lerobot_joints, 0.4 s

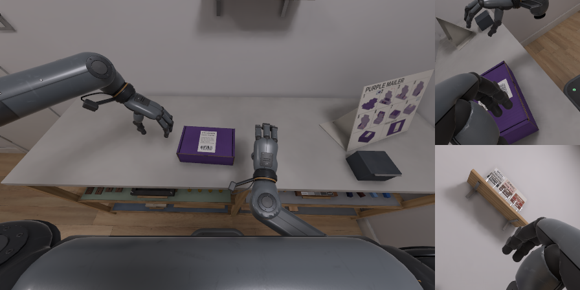R joints -14 43 -48 132 -82 -66 92, 432 -143 1003, 85 -16 -50, 50 -7 86, 63, tips 17 6 124, 27 86 125, 6 86 125, -16 86 121. L joints 52 88 -47 120 120 -70 -46, 459 223 1009, -9 10 -99, -2 99 11, 63, tips 17 -7 124, 27 -86 125, 6 -86 124, -16 -87 121. Torso joints 662. Base. Head 0 55. Camera 122 0 1406, 57 0 -82, 0 -100 0
{"right_j1.pos": -13.9, "right_j2.pos": 42.8, "right_j3.pos": -48.2, "right_j4.pos": 132.0, "right_j5.pos": -81.7, "right_j6.pos": -65.6, "right_j7.pos": 92.4, "right_grip.pos": 66, "right_thumb_x.pos": 16.6, "right_thumb_y.pos": 6.3, "right_thumb_z.pos": 124.0, "right_index_x.pos": 27.1, "right_index_y.pos": 86.1, "right_index_z.pos": 125.1, "right_middle_x.pos": 5.6, "right_middle_y.pos": 86.5, "right_middle_z.pos": 124.7, "right_ring_x.pos": -16.1, "right_ring_y.pos": 86.5, "right_ring_z.pos": 121.2, "left_j1.pos": 52.1, "left_j2.pos": 87.7, "left_j3.pos": -47.0, "left_j4.pos": 120.2, "left_j5.pos": 120.5, "left_j6.pos": -70.3, "left_j7.pos": -46.1, "left_grip.pos": 66, "left_thumb_x.pos": 16.6, "left_thumb_y.pos": -6.5, "left_thumb_z.pos": 123.8, "left_index_x.pos": 27.1, "left_index_y.pos": -86.0, "left_index_z.pos": 124.5, "left_middle_x.pos": 5.6, "left_middle_y.pos": -86.2, "left_middle_z.pos": 124.4, "left_ring_x.pos": -16.1, "left_ring_y.pos": -86.5, "left_ring_z.pos": 121.0, "t1.pos": 662.3, "forward.pos": 0.0, "left.pos": 0.0, "turn_left.pos": 0.0, "pan.pos": 0.0, "tilt.pos": 54.9}

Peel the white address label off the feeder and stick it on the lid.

{"done": true}
